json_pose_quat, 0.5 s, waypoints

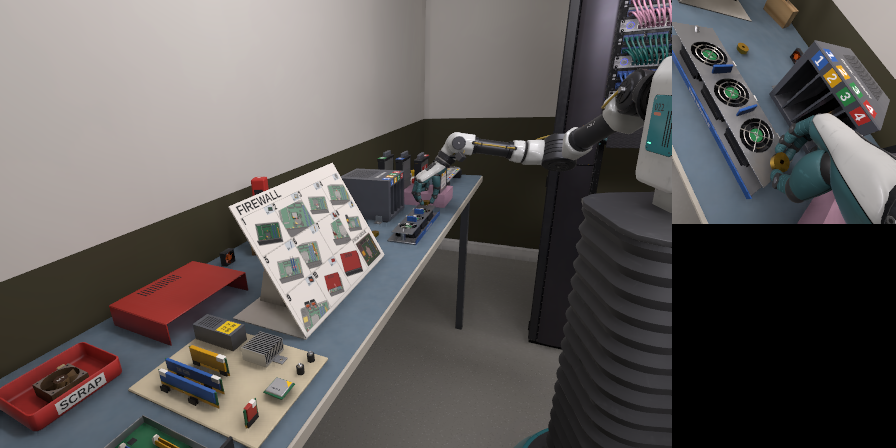R 480 -539 54, 0 -1 -100, 98 19 -1, 20, tips 16 32 123, 24 68 125, 6 66 125, -10 40 65, -22 39 59. Base. Camera 563 854 479, 17 -92 -34, -99 -16 -6
{"arm": {"position": [0.480, -0.539, 0.054], "rotation": [0.001, 0.638, 0.770, -0.006], "gripper": 0.020, "thumb": [0.016, 0.032, 0.123], "index": [0.024, 0.068, 0.125], "middle": [0.006, 0.066, 0.125], "ring": [-0.010, 0.040, 0.065], "little": [-0.022, 0.039, 0.059]}, "base": [0.000, 0.000, 0.000]}

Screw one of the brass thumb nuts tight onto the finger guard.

{"arm": {"position": [0.481, -0.538, 0.055], "rotation": [0.001, 0.731, 0.682, 0.000], "gripper": 0.003, "thumb": [0.017, 0.050, 0.117], "index": [0.023, 0.057, 0.122], "middle": [0.006, 0.056, 0.121], "ring": [-0.010, 0.040, 0.060], "little": [-0.020, 0.039, 0.055]}}
